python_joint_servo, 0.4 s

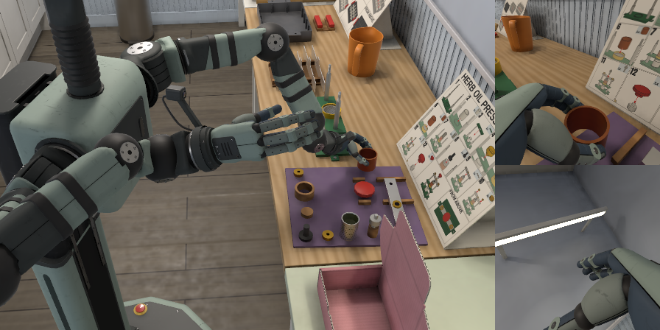R joints 143 61 73 141 36 62 31, 476 -135 604, 70 70 11, 61 -67 42, 81, tips 13 -10 103, 18 89 104, 3 90 105, -11 90 102. L joints 100 35 20 85 34 46 72, 589 459 73, 77 0 -64, 0 -100 0, 45, tips 13 -10 104, 20 -67 105, 5 -67 105, -8 -35 49. Torso joints 785. Base. Camera 584 -730 1032, -21 73 -65, 96 27 -1
right.servo_j([2.502, 1.058, 1.268, 2.454, 0.636, 1.086, 0.543])
right.gripper.move(0.081)
right.move_thumb(0.013, -0.010, 0.103)
right.move_index(0.018, 0.089, 0.104)
right.move_middle(0.003, 0.090, 0.105)
right.move_ring(-0.011, 0.090, 0.102)
left.servo_j([1.748, 0.618, 0.352, 1.475, 0.599, 0.800, 1.264])
left.gripper.move(0.045)
left.move_thumb(0.013, -0.010, 0.104)
left.move_index(0.020, -0.067, 0.105)
left.move_middle(0.005, -0.067, 0.105)
left.move_ring(-0.008, -0.035, 0.049)
torso.move(0.785)
base.move(0.000, 0.000, 0.000)

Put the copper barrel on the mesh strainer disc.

right.servo_j([2.502, 1.058, 1.268, 2.454, 0.635, 1.086, 0.542])
left.servo_j([2.018, 0.808, 0.251, 1.886, 0.745, 0.986, 1.330])
left.gripper.move(0.031)
left.move_thumb(0.015, -0.036, 0.099)
left.move_index(0.019, -0.054, 0.103)
left.move_middle(0.005, -0.053, 0.101)
left.move_ring(-0.008, -0.035, 0.047)
